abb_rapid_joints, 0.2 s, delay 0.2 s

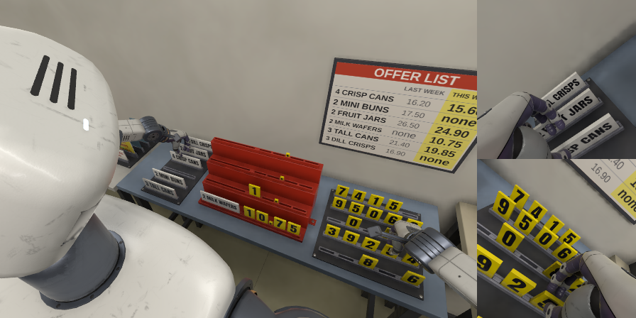R joints 70 77 -100 105 -141 34 -122, 521 -406 864, 4 0 -100, 100 -1 4, 12, tips 15 33 124, 23 61 125, 7 60 125, -10 40 66, -21 39 59. L joints 80 62 -105 83 62 -31 39, 631 414 887, 4 0 -100, -100 1 -4, 26, tips 15 -27 124, 24 -68 125, 6 -68 125, -10 -40 66, -21 -39 60. Torso joints 745. Base. Camera 25 -206 1571, 64 37 -67, 44 -90 -8
T_ROB_R: MoveAbsJ [69.7,76.6,-100.4,104.6,-140.6,33.6,-121.7], vmax, fine, tool0;
T_ROB_R: g_MoveTo 12.1;
T_ROB_R: Set_thumb [15.4,33.5,124.5];
T_ROB_R: Set_index [23.4,61.0,125.2];
T_ROB_R: Set_middle [6.6,60.1,125.0];
T_ROB_R: Set_ring [-9.7,40.3,65.8];
T_ROB_R: Set_little [-21.1,39.1,59.3];
T_ROB_L: MoveAbsJ [79.8,62.5,-104.6,82.9,62.1,-31.4,39.0], vmax, fine, tool0;
T_ROB_L: g_MoveTo 26.1;
T_ROB_L: Set_thumb [14.6,-26.5,124.5];
T_ROB_L: Set_index [24.0,-67.6,125.4];
T_ROB_L: Set_middle [5.8,-67.7,125.3];
T_ROB_L: Set_ring [-9.6,-40.0,65.9];
T_ROB_L: Set_little [-21.3,-38.6,59.7];
Set_torso [744.8];
Set_base [0.0,0.0,0.0];

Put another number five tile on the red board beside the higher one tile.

T_ROB_R: MoveAbsJ [69.5,76.5,-100.4,104.4,-141.0,33.4,-121.3], vmax, fine, tool0;
T_ROB_R: g_MoveTo 0.0;
T_ROB_R: Set_thumb [15.4,40.8,124.5];
T_ROB_R: Set_index [23.4,54.3,125.2];
T_ROB_R: Set_middle [6.6,53.4,125.0];
T_ROB_R: Set_ring [-9.7,40.2,65.9];
T_ROB_R: Set_little [-20.8,39.1,59.3];
T_ROB_L: g_MoveTo 26.2;
T_ROB_L: Set_thumb [14.6,-26.1,124.4];
T_ROB_L: Set_index [23.7,-68.5,125.5];
T_ROB_L: Set_middle [5.8,-68.1,125.3];
T_ROB_L: Set_ring [-9.6,-40.2,65.3];
T_ROB_L: Set_little [-21.1,-38.6,59.7];
